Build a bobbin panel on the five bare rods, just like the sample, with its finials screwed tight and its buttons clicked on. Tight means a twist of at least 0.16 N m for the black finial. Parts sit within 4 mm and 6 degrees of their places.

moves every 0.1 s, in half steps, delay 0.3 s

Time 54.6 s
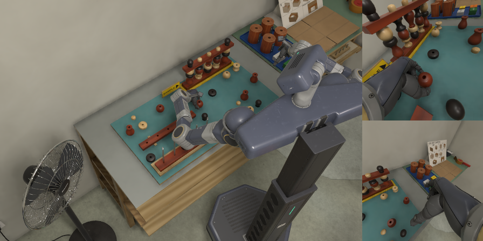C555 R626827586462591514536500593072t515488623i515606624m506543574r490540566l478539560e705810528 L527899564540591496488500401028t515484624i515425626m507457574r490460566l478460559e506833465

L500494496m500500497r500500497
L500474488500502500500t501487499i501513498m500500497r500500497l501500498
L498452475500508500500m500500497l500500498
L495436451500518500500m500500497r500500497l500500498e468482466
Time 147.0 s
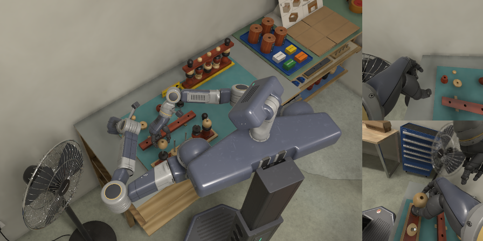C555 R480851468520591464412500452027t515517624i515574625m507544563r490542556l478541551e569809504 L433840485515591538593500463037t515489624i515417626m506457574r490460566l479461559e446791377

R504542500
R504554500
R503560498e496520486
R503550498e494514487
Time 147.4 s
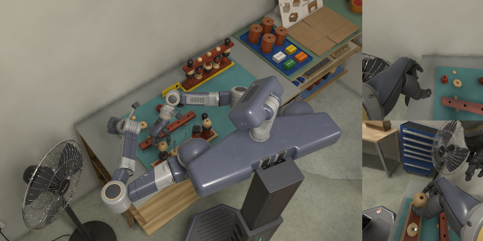C555 R480859468520591464412500452027t515517624i515574625m507544563r490542556l478541551e569812502 L433840485515591538593500463037t515489624i515417626m506457574r490460566l479461559e446791377

R503534498t501511498i501490498
R503516498t500504500i500497500
R504506500t500499500i500501500
Rt500498500i500502500
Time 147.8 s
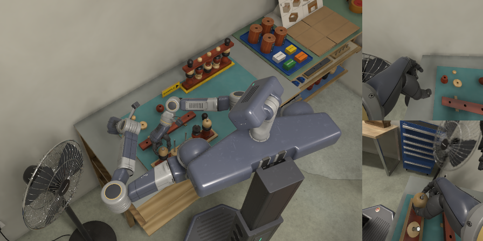C555 R480870468520591464412500452027t515517624i515574625m507544563r490542556l478541551e568816499 L433840485515591537593500463037t515489624i515417626m506457574r490460566l479461559e446791377

Rt500497500i500503500
Rt500496500i500504500
R502500499t500496500i500505500m500499505r500500503l500499501
Rm500499507r500499504l501498505
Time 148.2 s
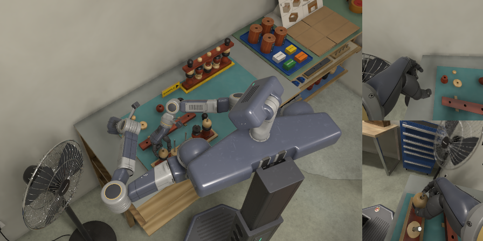C555 R480871468520591464412500452030t514515624i514577625m507544563r490542556l478541551e568816499 L433840485515591538593500463037t515489624i515417626m506457574r490460566l479461559e446791377

Ri501502500m500499507r500500505l501499504
R503494498t501500500m500500506r500500504 L502494499
R503472498r500500503l500500502 L503476498
R504446500 L503452498
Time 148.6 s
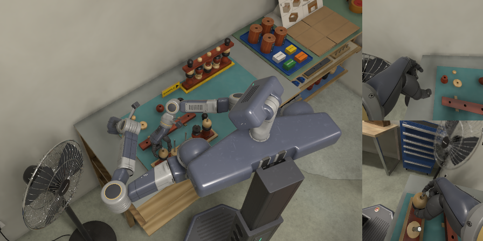C555 R480871468520591464412500452036t514511624i515581625m507543570r490542560l478540555e568816499 L433840485515591538593500463037t515489624i515417626m506457574r490460566l479461559e446791377

R504422500r500500502l500500502 L503424498e496454498
R503404498r500500502e499478510 L504406500e497442502
R503396498m499500501l501500502e495452522 L504400500e497442502
R503400501r500499501e495440525 L504400500e500446504
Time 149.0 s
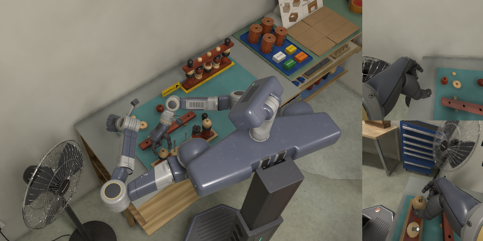C555 R480861468520591464412500452036t515512624i515581625m507543573r490542563l478540557e569813502 L433831485515591538593500463037t515489624i515417626m506457574r490460566l479461559e445785376

R503418501r500499501e494454513 L502398499e503448505
R503444498l500499501 L502400499e503452505
R503470498r500499501 L503402498
L503406498e496482519
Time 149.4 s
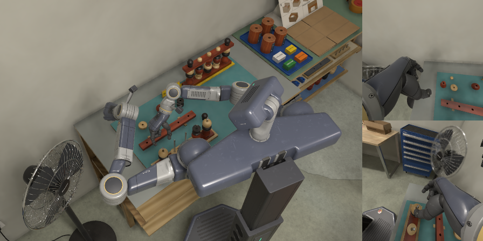C555 R480840468520591464412500452036t515512624i515581625m506543574r490541565l479540559e568803506 L433808485515591538593500463037t515489624i515417626m506457574r490460566l479461559e446772377

L504424500e492496521
L503448501e491504520
L502472499
hold
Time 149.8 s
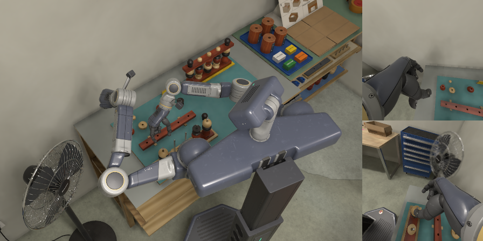C555 R480836468520591464412500452036t515512624i515581625m506543574r490540566l478539560e568801506 L434789485515591538593500463037t515489624i515417626m506457574r490460566l479461559e446767380

R503498498
hold
hold
hold
Le494514506
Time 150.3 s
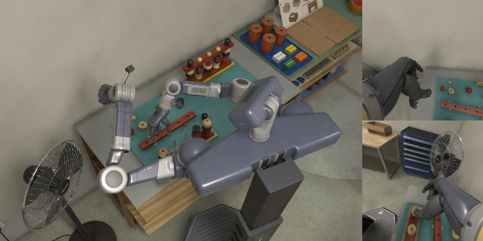C555 R480836468520591464412500452036t515512624i515581625m506543574r490540566l478539560e568801506 L433785485515591538593500463037t515489624i515417626m506457574r490460566l479461559e445767382

Le488534515
Le487540520
Le491528515
hold
hold
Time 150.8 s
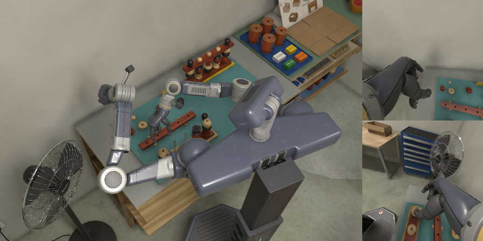C555 R480836468520591464412500452036t515512624i515581625m506543574r490540566l478539560e568801506 L433786485515591538593500463037t515489624i515417626m506457574r490460566l479461559e443772384

hold
B500500502
B500500509
B500500519
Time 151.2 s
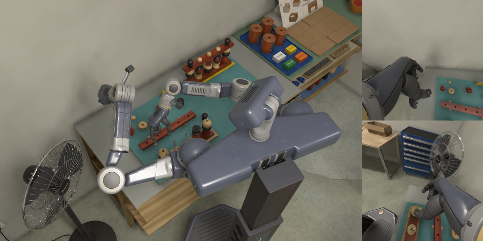C555 R480836468520591464412500452036t515512624i515581625m506543574r490540566l478539560e568801506 L433786485515591538593500463037t515489624i515417626m506457574r490460566l479461559e443774385

B500500531
B500499541
B500499551
B500499559
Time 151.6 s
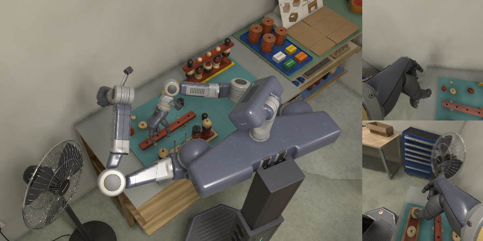C555 R478836464521591465414500448036t515512624i515581625m506543574r490540566l478539560e562801506 L431786479513592538594500467037t515489624i515417626m506457574r490460566l479461559e444774378

B500500565
B500500570
B500499574
B500499576
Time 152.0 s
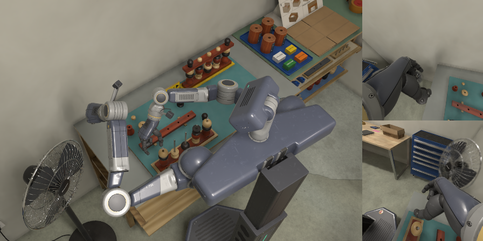C555 R470836448527591469424500435036t515512624i515581625m506543574r490540566l478539560e546801503 L421786455507591540599500483037t515489624i515417626m506457574r490460566l479461559e452774356

B500499576
B500499574
B500499571
B500499566
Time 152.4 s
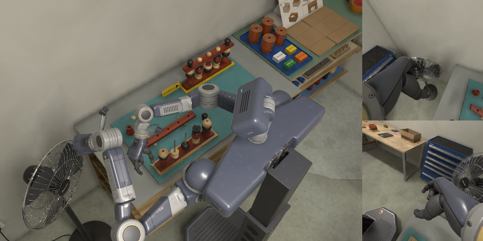C555 R464836424533591476441500419036t515512624i515581625m506543574r490540566l478539560e525801495 L414786419498591540600500507037t515489624i515417626m506457574r490460566l479461559e468774330

B500499559
B500500551
B500500541
B500500531
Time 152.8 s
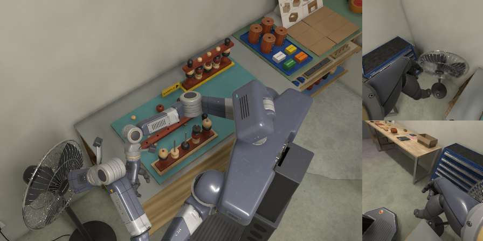C555 R463836401538591484460500408036t515512624i515581625m506543574r490540566l478539560e508801484 L416786386489591539596500528037t515489624i515417626m506457574r490460566l479461559e486774311

B500500520
B500500509
hold
hold
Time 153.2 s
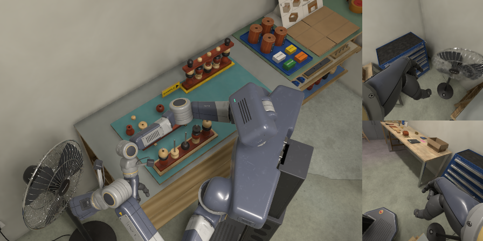C555 R465836388539591489471501404036t515512624i515581625m506543574r490540566l478539560e501801477 L420786367484591537592500539037t515489624i515417626m506457574r490460566l479461559e497774303

R500508526500508500500t500497500i500504500
R498518553500516500500
R496526579500522500500t500497500
R495532596500528500500e539532584
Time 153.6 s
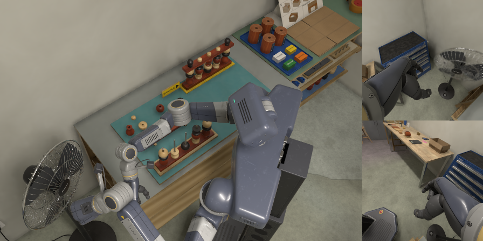C555 R465837390539591488469501405037t515511624i515582625m506543574r490540566l478539560e501802479 L420786367484591537592500539037t515489624i515417626m506457574r490460566l479461559e497774303

R494534601500530500500e548528586
R494536601500530500500e551528576
R494536601500530500500e556528569
R494536601500528500500e559526562
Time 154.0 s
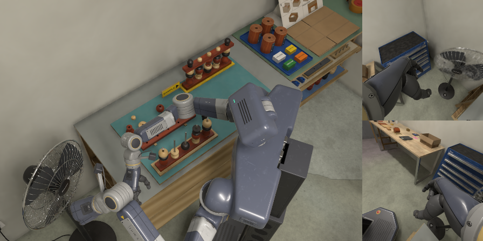C555 R463843406536591481453500412041t515509624i515585625m506543574r490540566l478539560e510809497 L420785367484591537592500539037t515489624i515417626m506457574r490460566l479461559e497773303

R493536600501528502500
R494536601500530500500
R492534602500530500500
R494536601502530499500e558518534
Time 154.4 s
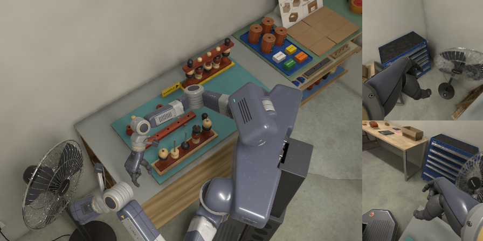C555 R461851429531591473434500425041t515509624i515585625m506543574r490540566l478539560e523815512 L420786367484591537592500539037t515489624i515417626m506457574r490460566l479461559e497774303

R494536601502530499500e554514529
R494534601501530502500e553516523
R493534600501530502500e550516518
R494536601500530500500e544514512
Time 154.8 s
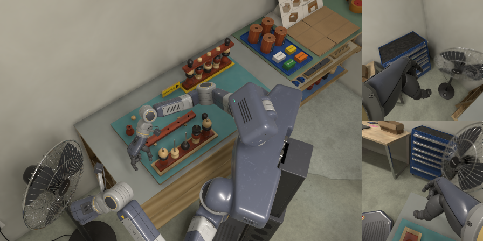C555 R458860454523591466417501445041t515509624i515585625m506543574r490540566l478539560e537820520 L420785367484591537592500539037t515489624i515417626m506457574r490460566l479461559e497774303

R494536601500530500500e539514509
R494536599500530500500e535512506
R493536600500530500500
R494536601503530501500
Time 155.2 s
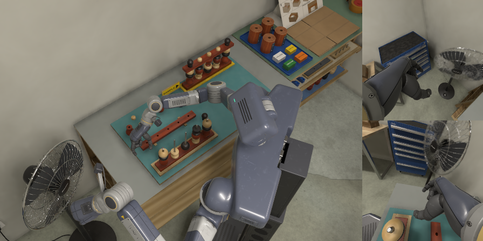C555 R456868473515591462407500463041t515508624i515585625m506543574r490540566l478539560e548824523 L420785367484591537592500540037t515489624i515417626m506457574r490460566l479461559e497774303

R493536600503530501500
R494534599500530500500e510504501
R493536597500530500500e503502501
R493538597501530502500e494502499
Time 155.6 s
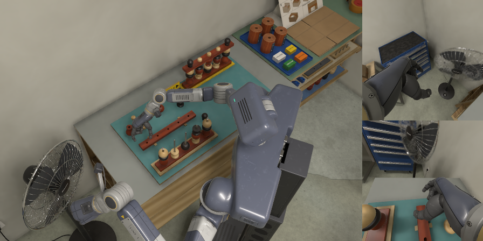C555 R453876496506591460401500485041t515508624i515585625m506543574r490540566l478539560e554827523 L420785367484591537592500540037t515489624i515417626m506457574r490460566l479461559e497774303

R494542591501528502500
R495544581500524500500
R496540557502518499500
R499530532503510501500
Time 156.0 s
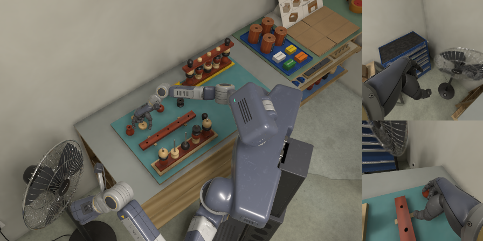C555 R451886520495591459401500511041t515508624i515585625m506543574r490540566l478539560e554827523 L420785367484591537592500540037t515489624i515417626m506457574r490460566l479461559e497774303

R500520512501504502500
R501514502
R502506499
hold
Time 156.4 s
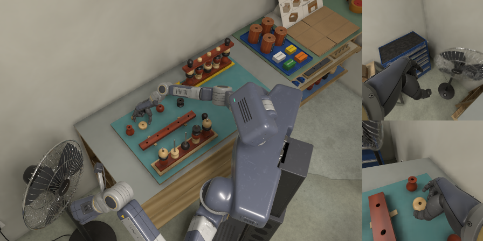C555 R450893529492591460402500520041t515508624i515585625m506543574r490540566l478539560e551829520 L420785367484591537592500540037t515489624i515417626m506457574r490460566l479461559e497774303

hold
hold
hold
R499498498
hold
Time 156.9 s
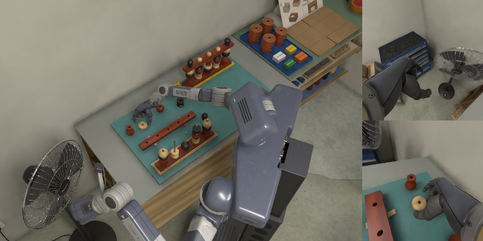C555 R450894529492591460402500520041t515508624i515585625m506543574r490540566l478539560e550829520 L420785367484591537592500540037t515489624i515417626m506457574r490460566l479461559e497774303

hold
hold
R502510499
R502524499t500504500i500496500
R503526498t500505500i500495500
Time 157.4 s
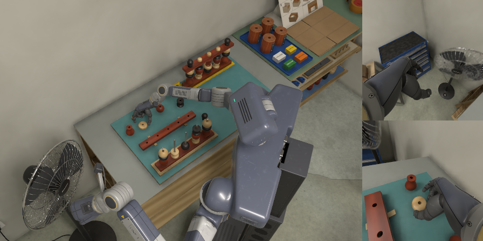C555 R449894528492591460402500520041t515508624i515585625m506543574r490540566l478539560e550829520 L420785367484591537592500540037t515489624i515417626m506457574r490460566l479461559e497774303

R503522498t500505500i500495500
R502514499t500504500i500495500
R502506499t500503500i500495500
Rt500503500i500495500
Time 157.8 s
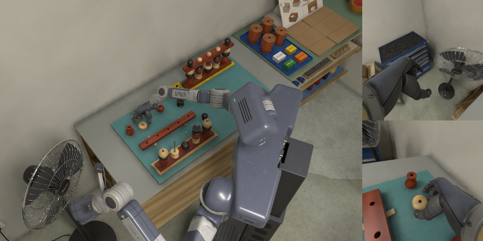C555 R449899528492591460402500520035t515512624i515581625m506543574r490540566l478539560e548830518 L420785367484591537592500540037t515489624i515417626m506457574r490460566l479461559e497774303

Rt500504500i500495500
Rt500502500i500497500
Rt500507499i500493499m501500498r500500498l501501498
Rt501512498i501488498m501500497r500500497
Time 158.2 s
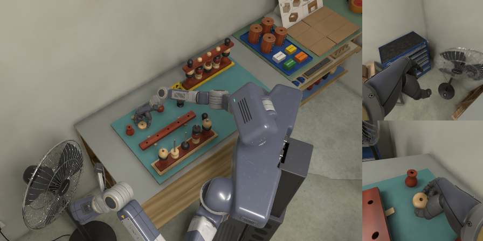C555 R449901528492591460402500520029t515515624i515576626m506543574r490540566l479539559e547830517 L420785367484591537592500540037t515489624i515417626m506457574r490460566l479461559e497774303

Rt501513498i501488498m500500497r500500497l501501497
R504496500t501514498i502486498m500500497r500500497
R513476494500496500500m500500497r500500497l501500498
R522454486500488500500m500500497r500500497l500500498
R536440475500478500500m500500497r500500497l500500498e541488526
R553436464500468500500e546486528
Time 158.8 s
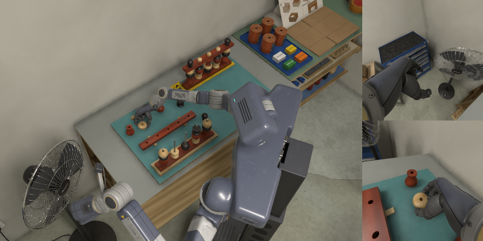C555 R450899528492591460402500519028t515516624i516575626m506543570r490540562l479540556e549831518 L420786367484591537592500540037t515489624i515417626m506457574r490460566l479461559e497774303

R560438460500464500500m500500497r500501497l500501498
R560440460499462498500
R561444458497462499500m500500497r500501498l500501498
R560446457497462499500
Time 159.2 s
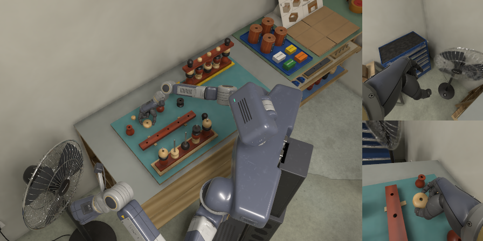C555 R460885521501592460400500497028t515516624i516575626m506543566r490540559l479540554e560829523 L420785367484591537592500540037t515489624i515417626m506457574r490460566l479461559e497774303

R560448457499462498500e523484514
R559446458500462500500m500502499r500501499l500501499e521480515
R560446460498462501500e518484513
R560448457497462499500e515486512
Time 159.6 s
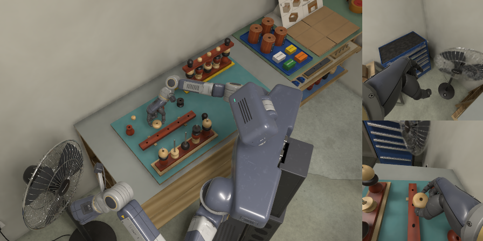C555 R474874512513592462405500469028t515516624i516575626m506543564r490541557l478541552e567827526 L420785367484591537592500540037t515489624i515417626m506457574r490460566l479461559e497774303

R560448457499462498500r499501499e512484511
R560448457499462498500e509484511
R560450457497462499500e508484509
R559452458497462499500e506484510
